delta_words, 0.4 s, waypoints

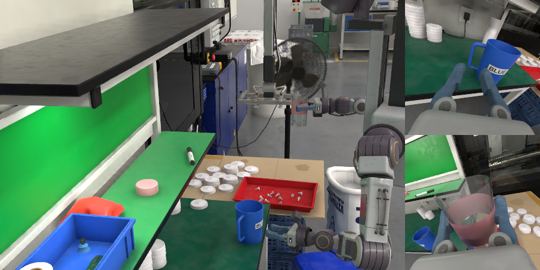R 372 555 1879, -99 0 11, 11 -1 99, 69. L 198 829 1365, -86 9 50, 51 0 86, 24. Base. Camera 937, -1 33 94, 100 4 0

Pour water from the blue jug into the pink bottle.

R left 1 tipaway 0 close 37 L near 1 tipaway 0 B499496480
